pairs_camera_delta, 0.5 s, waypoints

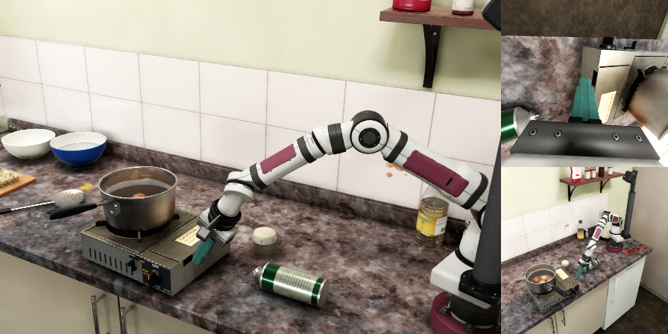R -121 214 1250, -41 71 58, -74 -63 25, 0. Camera 774, 2 -92 -39

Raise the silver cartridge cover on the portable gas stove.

position x=-19 y=+4 z=+15 rotation rx=+0.1 ry=-0.1 rz=+0.2
